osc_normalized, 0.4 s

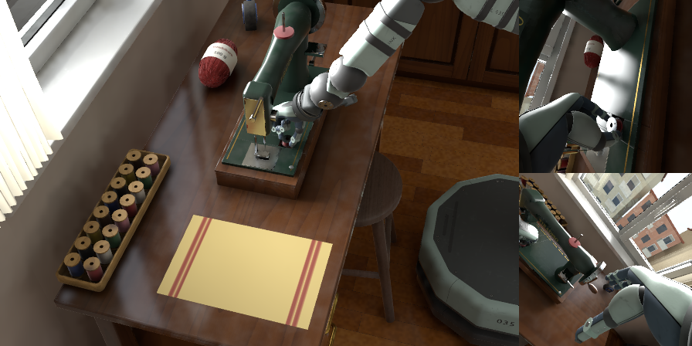R 465 58 357, 0 0 -100, 100 0 0, 81, tips 13 -10 103, 18 89 104, 3 90 105, -11 90 102. L 580 330 71, 10 18 -98, -87 50 1, 11, tips 13 -23 105, 13 -54 106, 5 -38 53, -9 -36 47. Camera 268 1339 1109, 24 -63 -73, -95 -30 -6

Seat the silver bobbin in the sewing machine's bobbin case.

[0.004, 0.000, -0.002, 0.000, 0.000, 0.000, -1.00, 0.000, 0.000, 0.000, 0.000, 0.000, 0.000, 0.000, 0.000, 0.000, 0.000, 0.000, 0.000, 0.002, 0.002, 0.005, 0.000, 0.000, 0.000, 0.71, -0.006, 0.086, 0.020, -0.013, -0.076, 0.021, 0.000, 0.000, 0.000, 0.000, 0.000, 0.000]
